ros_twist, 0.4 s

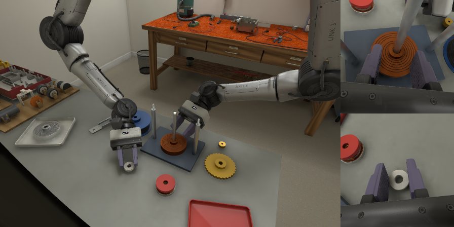R 267 -22 38, 54 70 -47, 79 -61 0, 30. L 70 25 65, 88 -8 -47, -9 -100 0, 46. Base. Camera 494 321 531, -62 -50 -61, -64 77 2

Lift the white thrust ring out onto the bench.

right_twist: {linear: {x: -0.002, y: 0.001, z: -0.031}, angular: {x: 0.00, y: 0.00, z: 0.00}}
right_gripper: {position: 0.000}
left_twist: {linear: {x: 0.063, y: -0.007, z: -0.024}, angular: {x: -0.01, y: 0.00, z: 0.00}}
left_gripper: {position: 0.046}
cmd_vel: {linear: {x: 0.000, y: 0.000}, angular: {z: 0.000}}
